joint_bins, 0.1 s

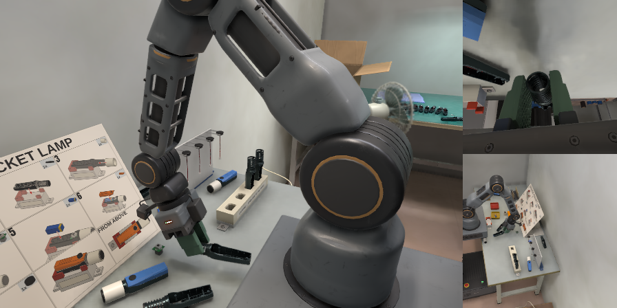R joints 7 38 124 -9 41 -11, 341 -52 63, -40 -6 -91, 21 -98 -3, 24. Torso joints 577. Base. Camera 47 375 490, 41 -82 -40, -90 -44 0

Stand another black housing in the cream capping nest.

132 118 135 121 119 131 55 128 128 128 128
